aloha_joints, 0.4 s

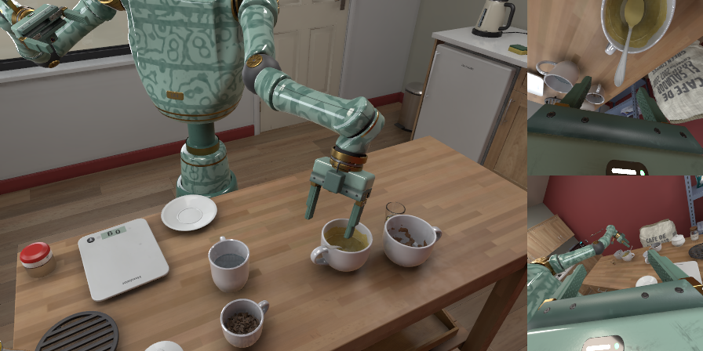R joints 29 46 -13 125 -84 62 -33, 389 -118 451, 20 98 -7, 92 -21 -34, 110. L joints 69 14 74 52 -6 -107 -47, 530 565 175, 32 -11 -94, 33 94 1, 81. Torso joints 502. Camera 1127 630 697, -78 -27 -57, -33 95 0
[1.204, 0.245, 1.300, 0.900, -0.109, -1.876, -0.822, 0.73, 0.504, 0.805, -0.220, 2.188, -1.465, 1.085, -0.569, 1.00, 0.502]

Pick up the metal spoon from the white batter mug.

[1.128, 0.310, 1.253, 0.703, -0.098, -1.685, -0.838, 0.45, 0.504, 0.805, -0.219, 2.189, -1.465, 1.085, -0.569, 1.00, 0.502]
